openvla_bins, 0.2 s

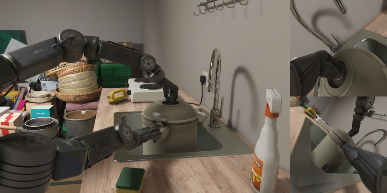R -8 187 859, 23 77 60, 44 -63 64, 27, tips 46 87 63, 22 122 79, 3 131 83, -15 122 79, -33 104 71. L 107 31 1025, 2 97 25, -97 7 -22, 0, tips 12 -40 103, 21 -38 104, 4 -40 104, -10 -42 102, -23 -44 92. Camera 414, 0 -97 -25

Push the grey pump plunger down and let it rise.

128 128 128 128 128 128 37 128 128 128 128 128 128 128 127 129 128 128 128 128 128 128 128 128 128 128 128 128 0 128 130 129 128 126 129 128 127 128 128 128 128 128 128 128
